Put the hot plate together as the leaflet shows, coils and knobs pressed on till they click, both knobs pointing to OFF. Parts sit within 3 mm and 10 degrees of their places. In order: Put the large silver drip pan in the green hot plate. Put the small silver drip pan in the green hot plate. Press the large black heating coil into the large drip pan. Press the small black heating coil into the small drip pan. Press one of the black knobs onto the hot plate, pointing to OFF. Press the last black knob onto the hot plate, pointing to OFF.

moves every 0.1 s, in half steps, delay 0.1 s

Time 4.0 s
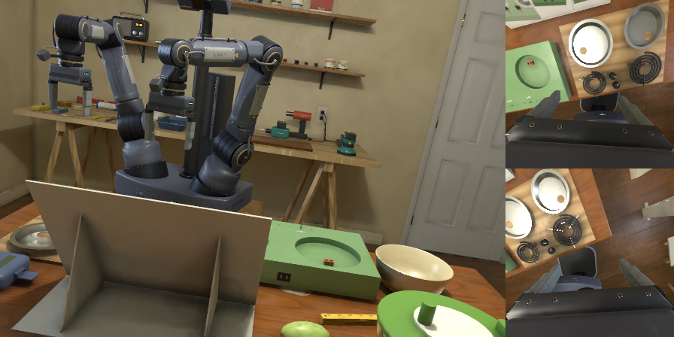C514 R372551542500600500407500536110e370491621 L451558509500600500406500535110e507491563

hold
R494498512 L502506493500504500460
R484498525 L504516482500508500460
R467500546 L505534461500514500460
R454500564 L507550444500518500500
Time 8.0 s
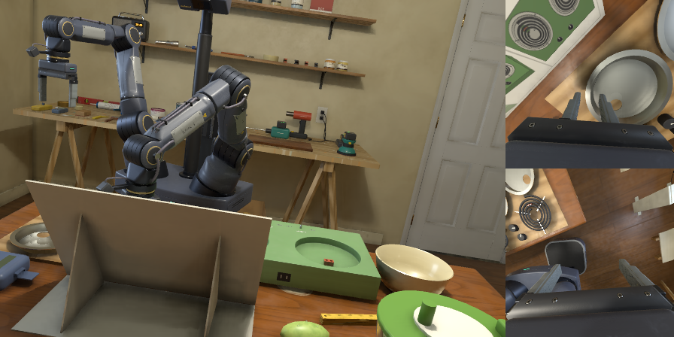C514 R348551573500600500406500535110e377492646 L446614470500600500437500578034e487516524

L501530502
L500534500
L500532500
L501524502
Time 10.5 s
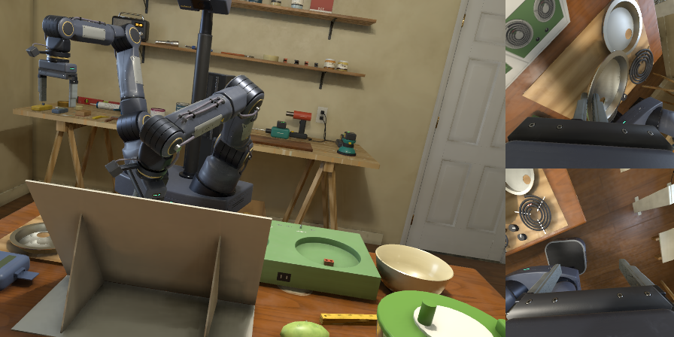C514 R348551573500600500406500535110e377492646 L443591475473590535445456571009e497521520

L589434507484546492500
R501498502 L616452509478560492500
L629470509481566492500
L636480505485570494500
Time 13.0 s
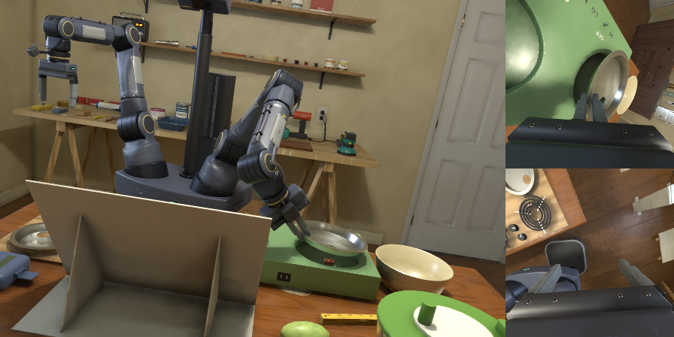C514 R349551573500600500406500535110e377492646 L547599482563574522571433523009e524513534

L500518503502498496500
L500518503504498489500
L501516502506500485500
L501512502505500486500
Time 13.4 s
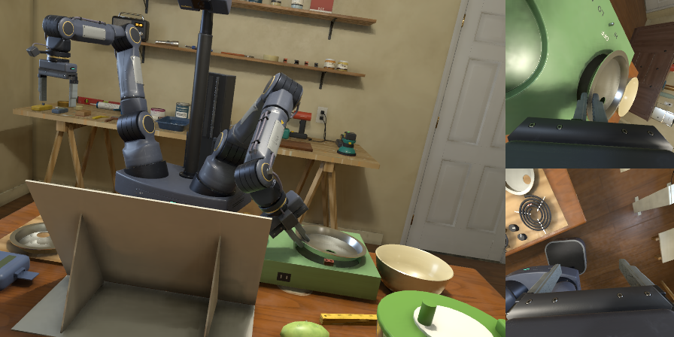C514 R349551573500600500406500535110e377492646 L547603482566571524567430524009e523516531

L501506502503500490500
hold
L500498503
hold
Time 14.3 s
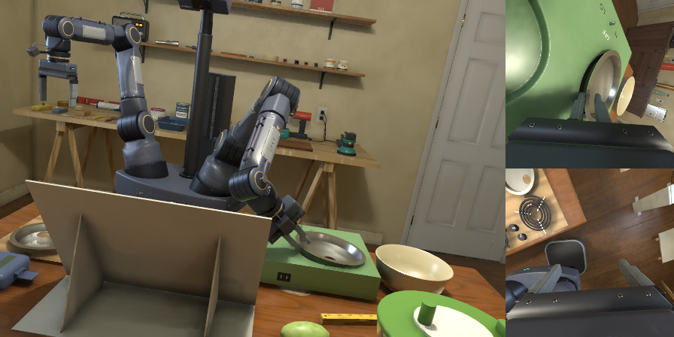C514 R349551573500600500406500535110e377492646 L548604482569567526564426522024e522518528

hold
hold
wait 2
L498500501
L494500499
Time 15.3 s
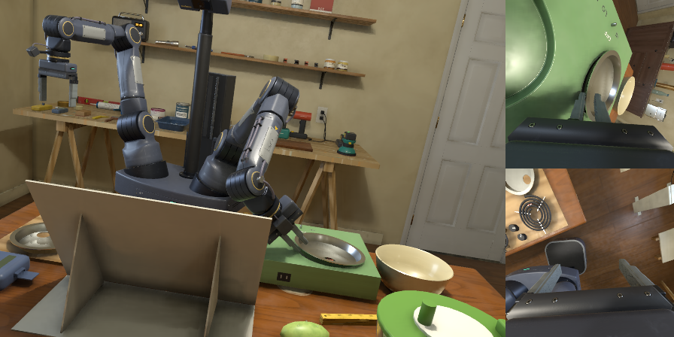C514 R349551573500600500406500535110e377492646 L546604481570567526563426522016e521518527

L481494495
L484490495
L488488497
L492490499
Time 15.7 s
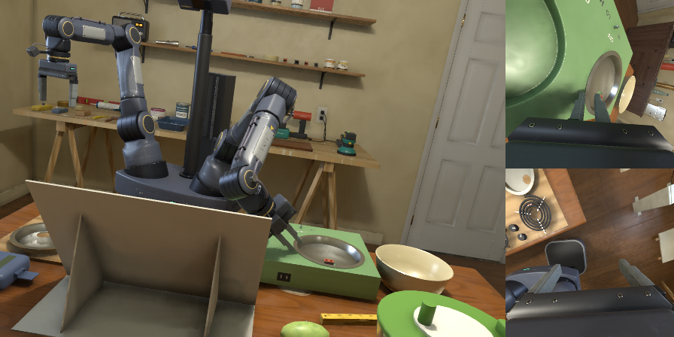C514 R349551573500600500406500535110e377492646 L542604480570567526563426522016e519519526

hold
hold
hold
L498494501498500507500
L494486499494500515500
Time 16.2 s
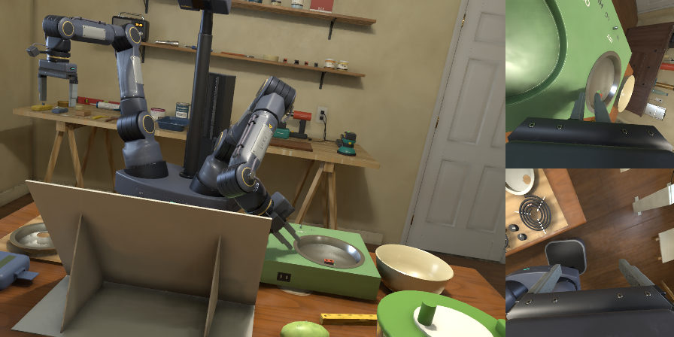C514 R349551573500600500406500535110e377492646 L541602479570567526563426522016e518519526

L483474498489500529500
L463468498487502538518
L428470498486504541500
L390476499487506538500
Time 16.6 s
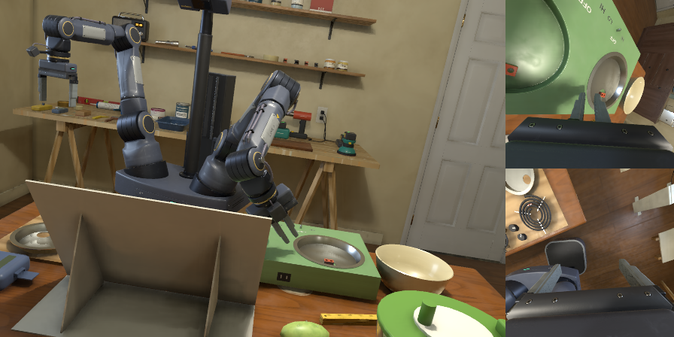C514 R349551573500600500406500535110e377492646 L537598479556580521576440526016e522513533

L369488501491508527500
L361494504493508521500e481496495
L355500506496508518500
L357500505496508518500
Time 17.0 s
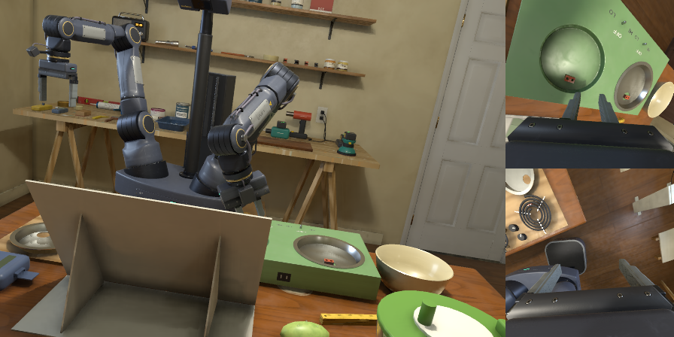C514 R348551573500600500406500535110e377492646 L511595478539592511588460525034e520509536

L354500505495510516500
L360500505497510515500
L355500506497510515500
L354500505497510515500
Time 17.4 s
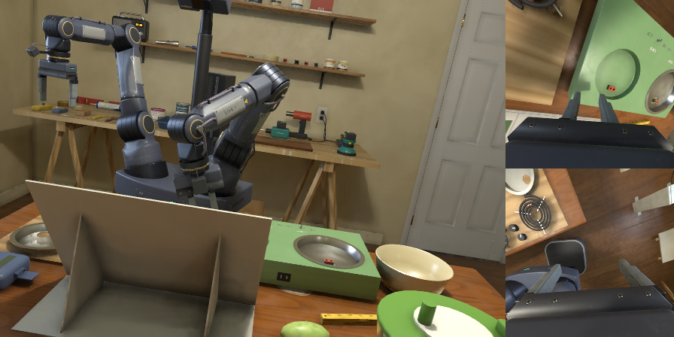C514 R348551573500600500406500535110e377492646 L482595479528596507593471520034e512511531

L355500506495508516500
L357500505496508518500
L361500504498510517500
L360500505498510517500
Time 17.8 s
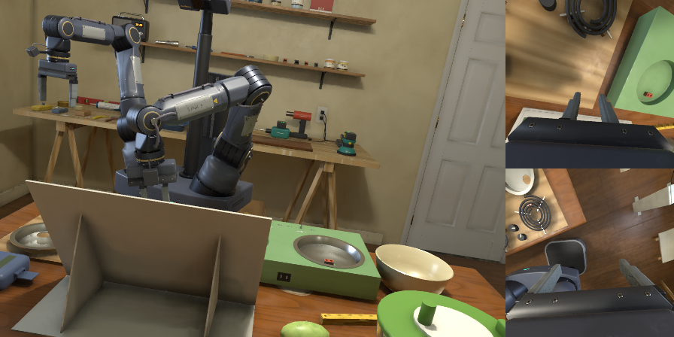C514 R348551573500600500406500535110e377492646 L451596480518598503597482515034e499515525

L360504505498510517500e426538474
L361510507497508515500e423544476
L381526507498508514500e427544481
L400542505497506512500e435544485
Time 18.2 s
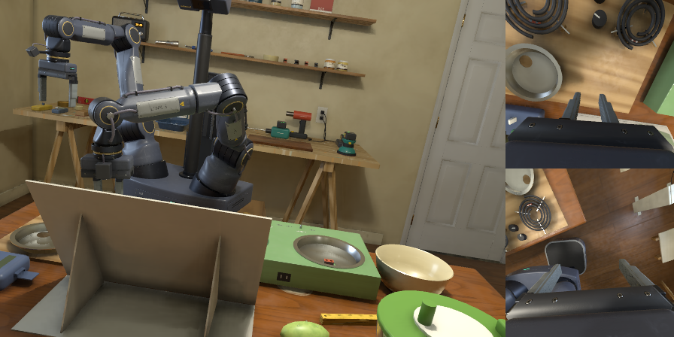C514 R348551573500600500406500535110e377492646 L422597481507600501599493508034e484522519

L434558500499504508500
L461566502499504506500
L484560502
L496542501
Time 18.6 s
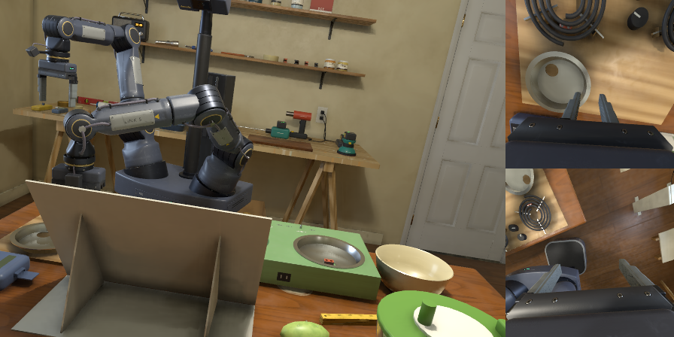C514 R348551573500600500406500535110e377492646 L406608481501600501600499504034e473531516

L503518498
hold
hold
hold
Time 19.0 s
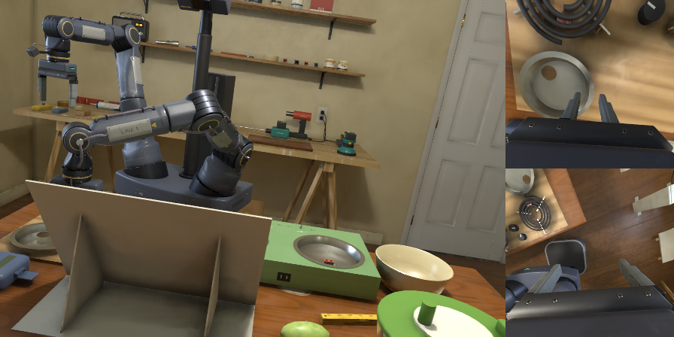C514 R348551573500600500406500535110e377492646 L405614481501600500600499504034e472533515

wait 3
L504498502
hold
hold
L501500502
hold
L501502502
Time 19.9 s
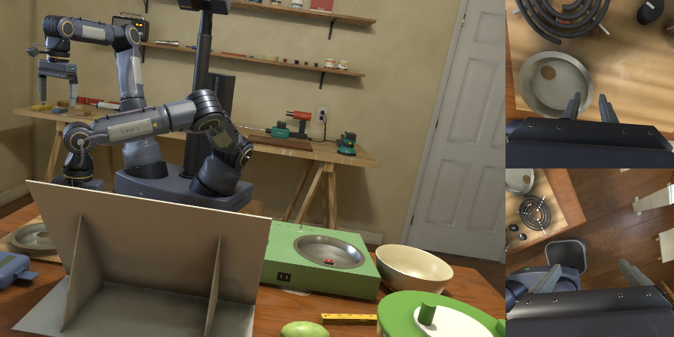C514 R348551573500600500406500535110e377492646 L405614481500600500600500504034e472533515

L501506502
L503516500
L502524499
L502528499
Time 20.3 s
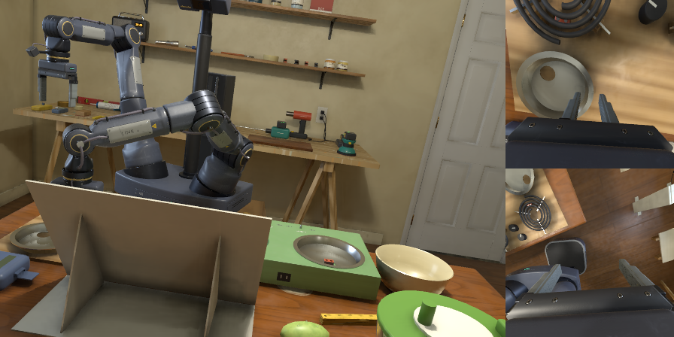C514 R348551573500600500406500535110e377492646 L405616481500600500600500504034e472534515

L500528500
L501524502
L501518502
L501510502
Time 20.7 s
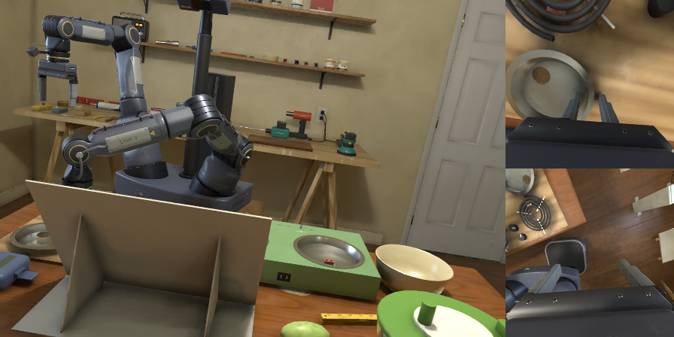C514 R348551573500600500406500535110e377492646 L405622481501600500600499504034e471537514

hold
hold
L503498500498498501466
hold
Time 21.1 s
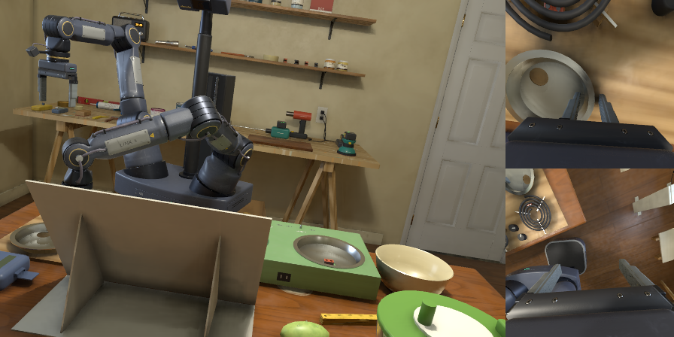C514 R348551573500600500406500535110e377492646 L405623481500600500600500504034e471537514

L503498500500500500500
hold
hold
hold
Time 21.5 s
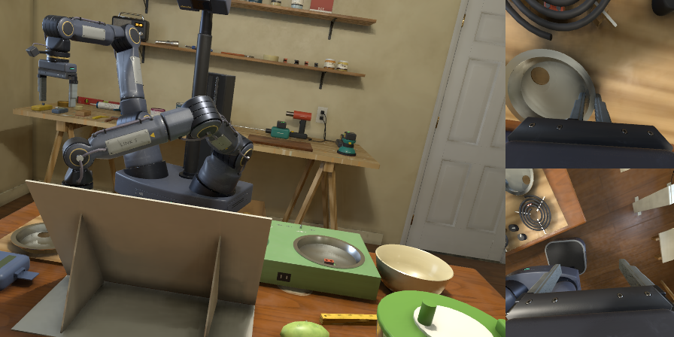C514 R348551573500600500406500535110e377492646 L405623481500600500600500504016e471537514

hold
hold
L501500502499500506500
L500498503500500513500
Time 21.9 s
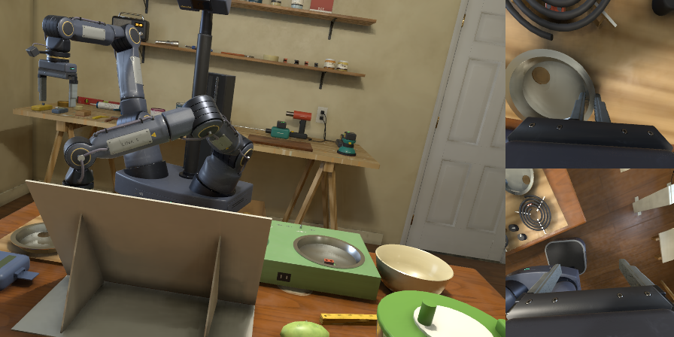C514 R348551573500600500406500535110e377492646 L405622481498600500600502504015e472537514

L498492501498500527500
L496484501499500541500
L494476502499500557500
L494470502498500565500
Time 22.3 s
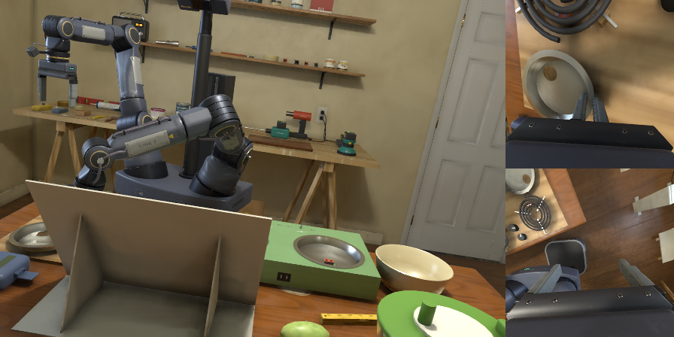C514 R348551573500600500406500535110e377492646 L404620481474597499596526504010e483535512

L493454501498500562500
L496438501498500552500
L498420501498498530500
L505408504499494511500
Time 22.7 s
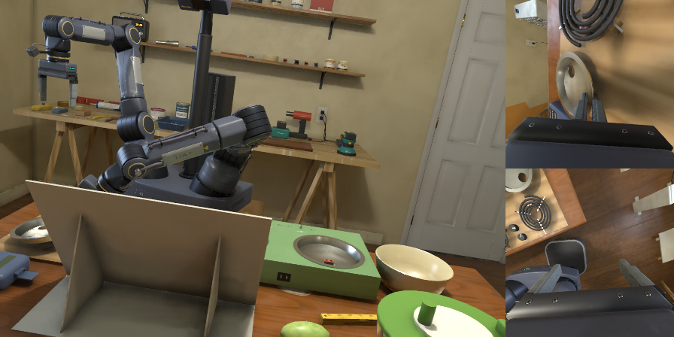C514 R348551573500600500406500535110e377492646 L403610481438579497579562503008e505537511

L526406510500480497500
L552414521503466490500
L576436529503448485500
L591460536505438481500
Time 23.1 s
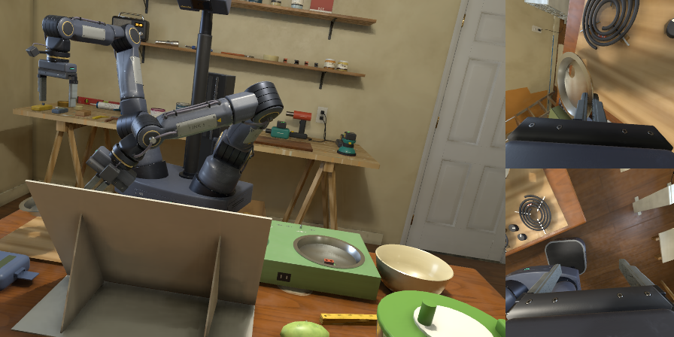C514 R348551573500600500406500535110e377492646 L410592483442580487578559518007e510523521

L599474537509430483500e504402606
L604482536509430485500
L607488533508426491500
L604492533505426494500
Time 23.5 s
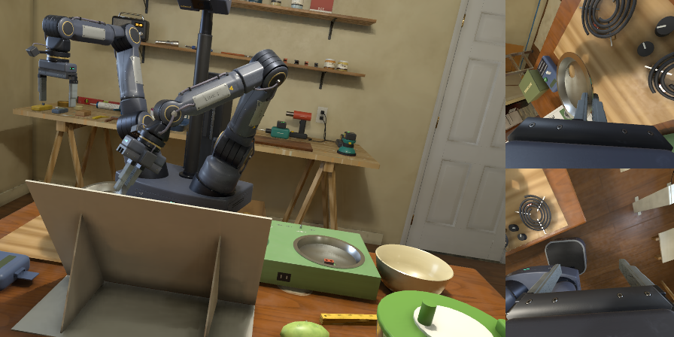C514 R348551573500600500406500535110e377492646 L430587491463587468565549558007e511501543

L602498530503426498500
L601502528500426500500
L600504524496426501500
L597504521494428499500
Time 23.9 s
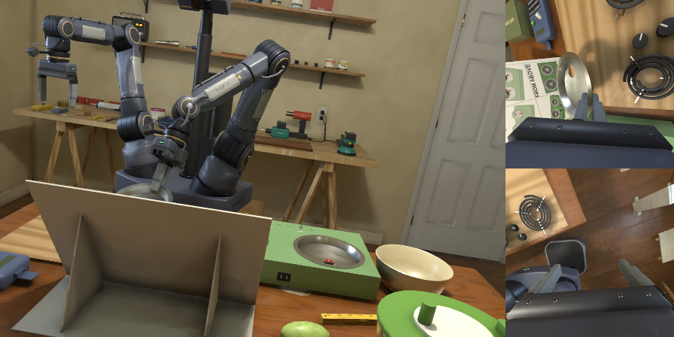C514 R348551573500600500406500535110e377492646 L451587497485588455527548584007e513493560

L595506517493428501500
L595508515490426500500
L596510509488426497500
L592512507488428494500
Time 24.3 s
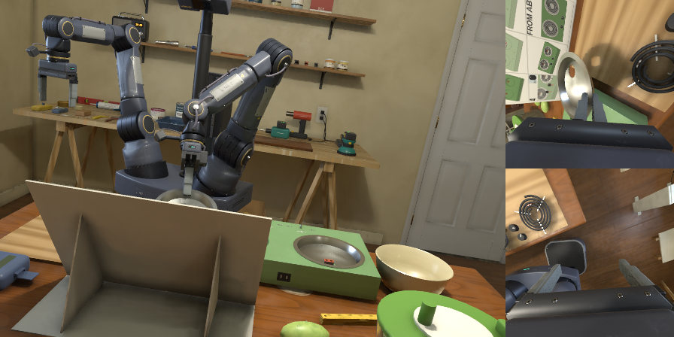C514 R348551573500600500406500535110e377492646 L471589500511585448482553583007e515492567

L592514504487428493500
L588516500485430491500
L576522499487440490500
L561528500491452492500
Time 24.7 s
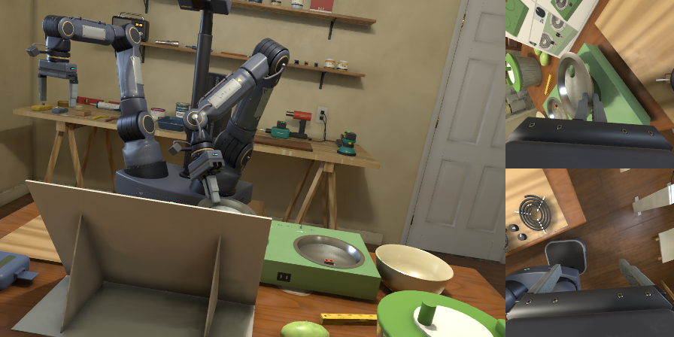C514 R348551573500600500406500535110e377492646 L490592500541579453448562559007e513492563

L540530502495470494500
L520526502498484497500
L507516502
hold
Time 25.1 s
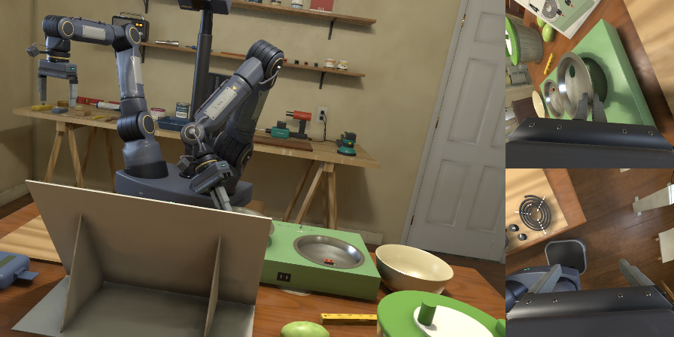C514 R348551573500600500406500535110e377492646 L497598500552575460440566546007e508494554

hold
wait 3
L498498501
hold
hold
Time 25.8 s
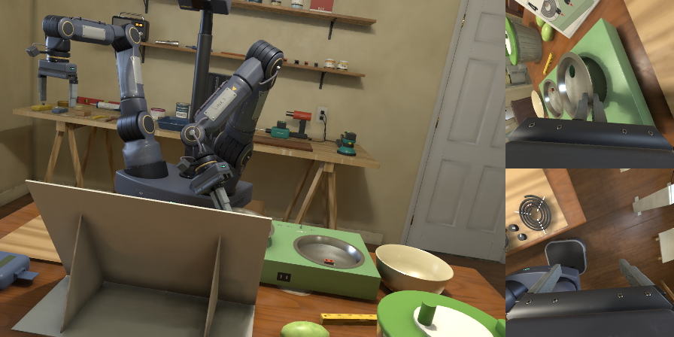C514 R348551573500600500406500535110e377492646 L497598500552576460440565546007e508495554

hold
L501504502
L501510502500498500500
L501516502498498497500
L500520500495498494500
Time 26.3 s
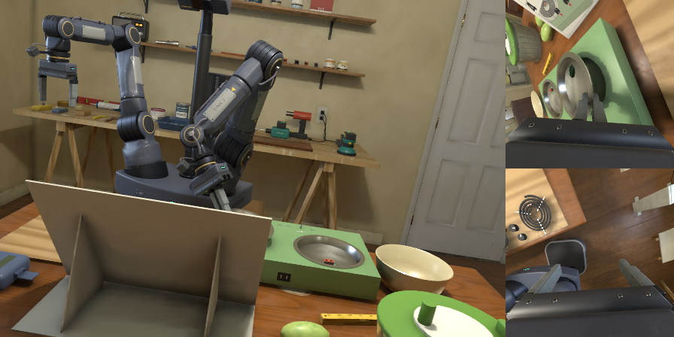C514 R348551573500600500406500535110e377492646 L497599500552576460440565546007e508495552

L500520500491500489500e479516463
L503516500490500487500e476518460
L504512502490500487500e477516467
L501506502494500492500e480510478
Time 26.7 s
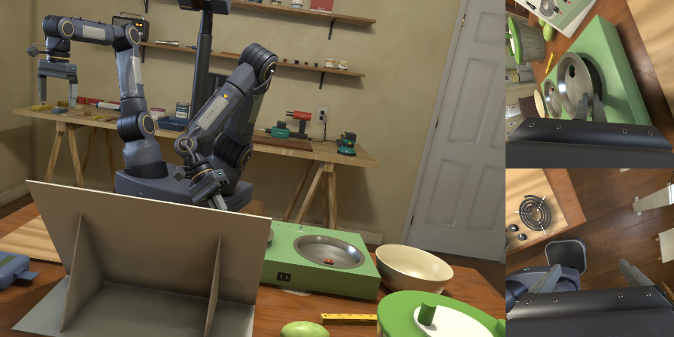C514 R348551573500600500406500535110e377492646 L497603500557570457444571542007e503498545

L501504502496500495500e490506490
Le496502498
hold
hold
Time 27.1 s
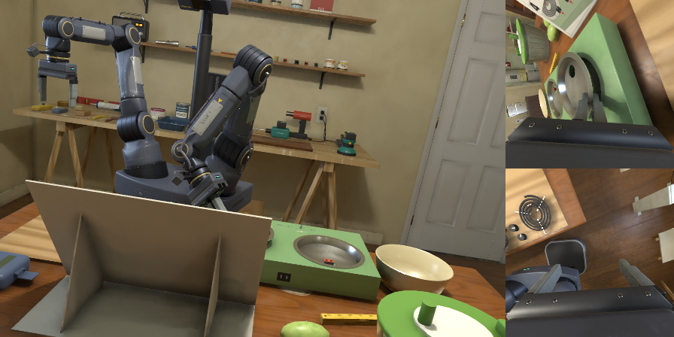C514 R348551573500600500406500535110e377492646 L497605500560566455447575540007e500500542

L501498502500500500515
L501498502500500500508
hold
hold
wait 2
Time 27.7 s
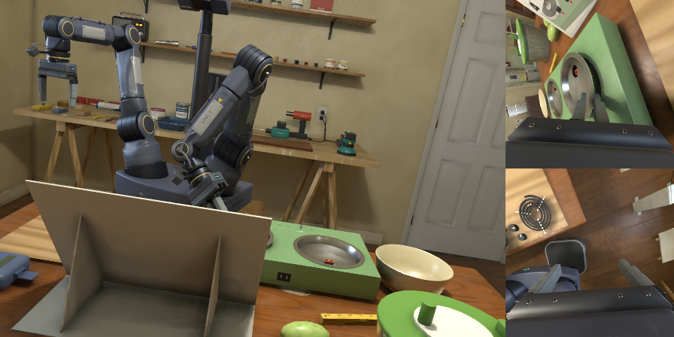C514 R348551573500600500406500535110e377492646 L497605500560566455447575540016e501500543

hold
L496500505
L492500509
L489498511
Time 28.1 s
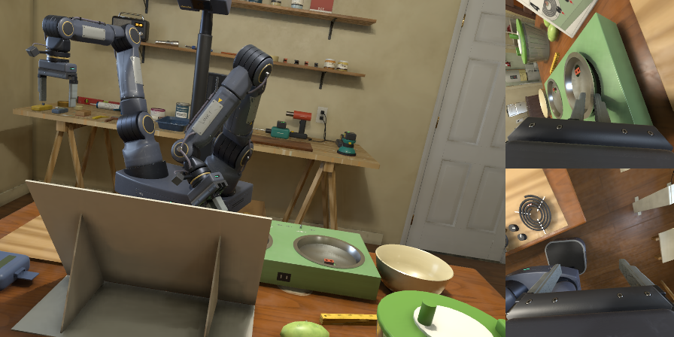C514 R348551573500600500406500535110e377492646 L497605500560566455447575540015e500500543

L487498513
L485496514
L484494512
L487490513
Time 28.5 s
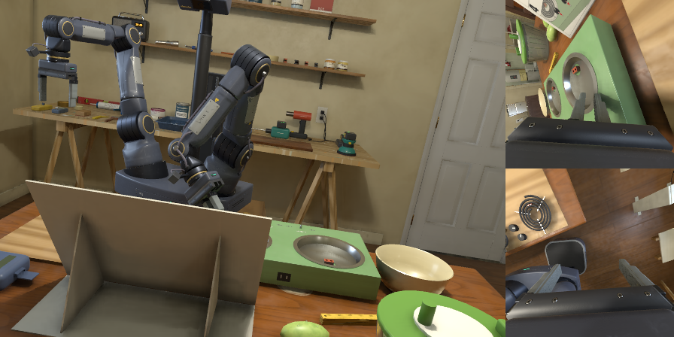C514 R348551573500600500406500535110e377492646 L494604502560566455447575540015e499500542

L490488510
L495490506
hold
hold
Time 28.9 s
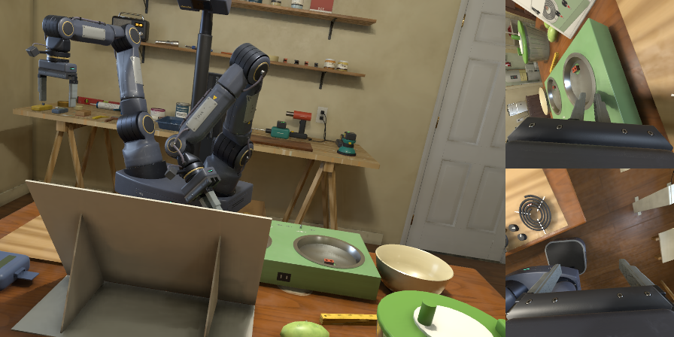C514 R348551573500600500406500535110e377492646 L491603504560566455447575540015e498499544

hold
L500494503505500506500
L496488505510500513500
L489478509516500523500
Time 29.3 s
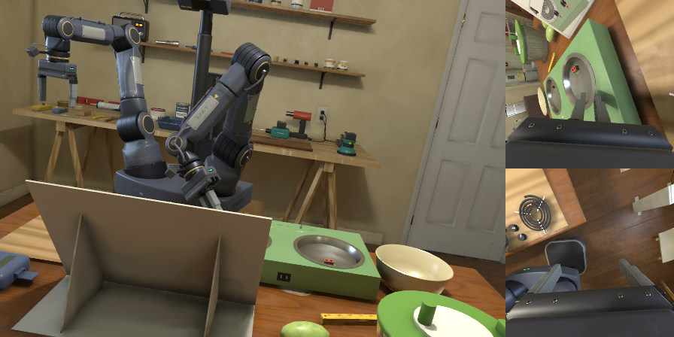C514 R348551573500600500406500535110e377492646 L491602504558569457445573542015e499498545

L475472510522504531540
L439470510527514535540
L406476510527524532540
L377486508525534526540
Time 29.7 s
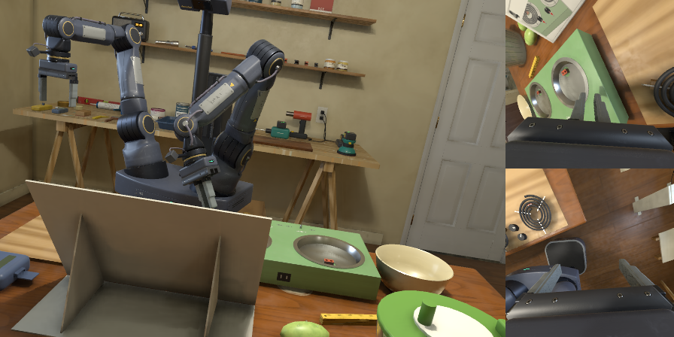C514 R349551573500600500406500535110e377492646 L482597506539586466435552556015e509494555

L365494506522538521540
L361500507519540515539
L361500507518540514500
L364502507519540511500
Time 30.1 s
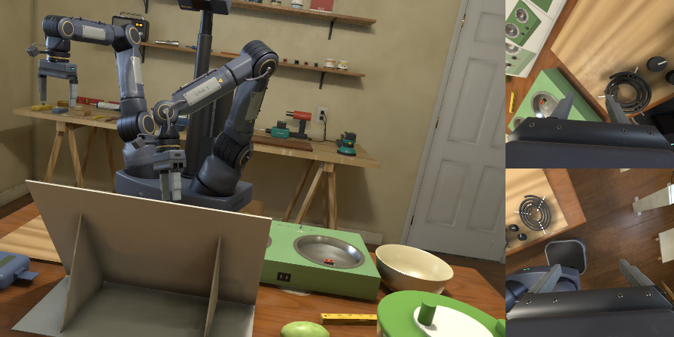C514 R348551573500600500406500535110e377492646 L454595507519594473448533579067e504496550

L367500508517540509500
L365500509519540508500e439540438
L368500509519540508500
L365504509521540507500
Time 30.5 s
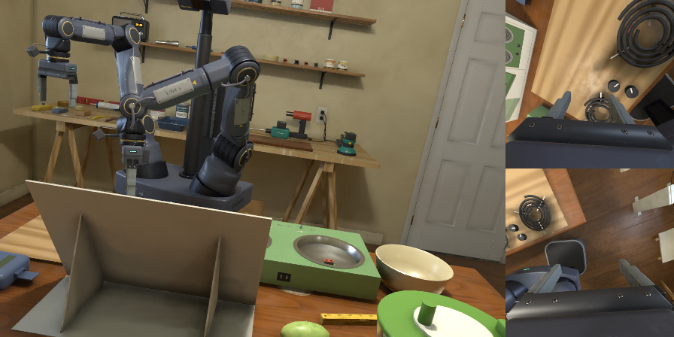C514 R348551573500600500406500535110e377492646 L426596508506598483471518594070e492502539

L368508509519540505500
L384522507517536502500
L404536507514530502500
L431550506510520503500
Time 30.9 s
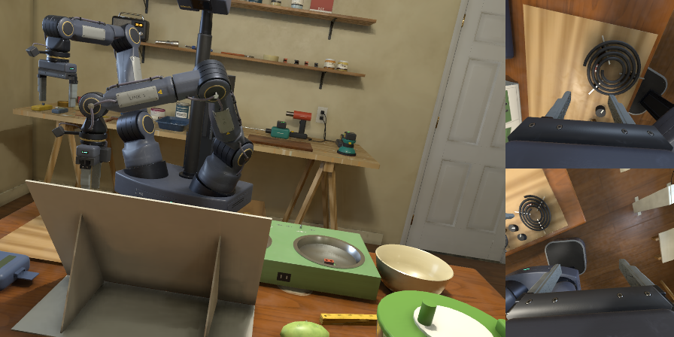C514 R348551573500600500406500535110e377492646 L400599510501600496498504600070e474514528

L455558504507514502500
L478552502
L493536501
L500516500498500501500
